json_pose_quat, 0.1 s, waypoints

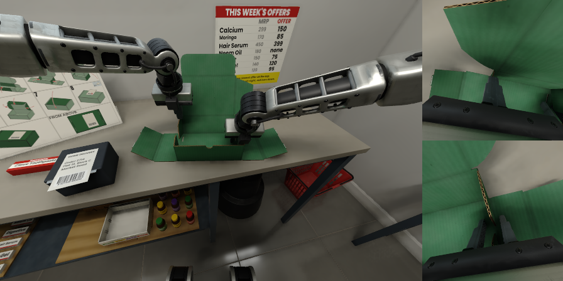R 513 -96 18, 47 1 -88, 2 -100 0, 30. L 562 114 92, 33 0 -94, 2 -100 0, 0. Base. Head 0 42. Camera 123 0 364, 74 0 -67, 0 -100 0
{"right": {"position": [0.513, -0.096, 0.018], "rotation": [0.002, -0.970, -0.010, -0.245], "gripper": 0.030}, "left": {"position": [0.562, 0.114, 0.092], "rotation": [0.000, 0.986, 0.011, 0.166], "gripper": 0.000}, "base": [0.000, 0.000, 0.000], "head": [0.002, 0.735]}

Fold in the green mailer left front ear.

{"right": {"position": [0.513, -0.096, 0.013], "rotation": [0.003, -0.970, -0.009, -0.245]}, "left": {"position": [0.546, 0.114, 0.084], "rotation": [0.001, 0.984, 0.012, 0.178]}, "base": [0.000, 0.000, -0.001], "head": [0.015, 0.735]}
